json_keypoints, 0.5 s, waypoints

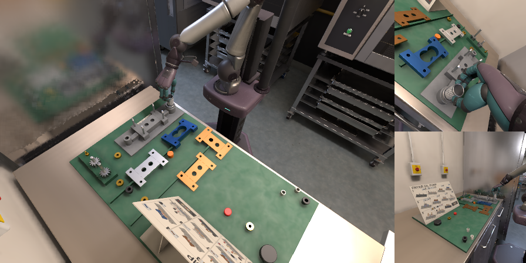R 365 -119 119, 0 0 -100, 99 17 0, 23, tips 15 26 124, 24 66 125, 6 64 125, -10 43 56, -22 42 51. Base. Camera 849 449 817, -47 -38 -79, -65 76 2
{"arm": {"points": [364.4, -119.0, 239.1, 343.3, -122.7, 119.0, 386.2, -115.3, 119.2], "thumb": [15.0, 26.4, 124.3], "index": [23.6, 66.2, 125.1], "middle": [5.9, 63.6, 125.3], "ring": [-10.0, 43.2, 55.8], "little": [-21.8, 41.7, 51.0]}, "base": [0.0, 0.0, 0.000]}

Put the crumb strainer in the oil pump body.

{"arm": {"points": [364.0, -119.1, 224.9, 350.0, -121.6, 104.8, 378.9, -116.6, 104.9], "thumb": [16.0, 37.5, 122.2], "index": [22.8, 60.9, 124.3], "middle": [5.9, 58.1, 123.4], "ring": [-10.1, 43.5, 55.5], "little": [-21.4, 41.7, 51.0]}, "base": [-0.5, 0.4, 0.000]}
